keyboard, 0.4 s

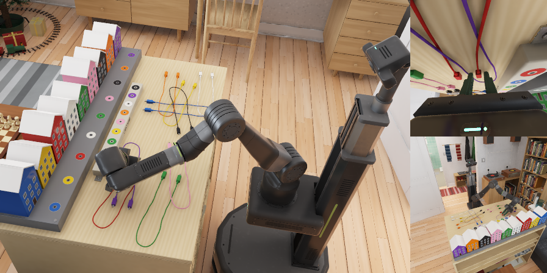R -188 1078 949, 14 74 65, -98 0 20, 24. Base. Camera 1962, 5 70 71, 100 -7 0

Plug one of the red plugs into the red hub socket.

> x24
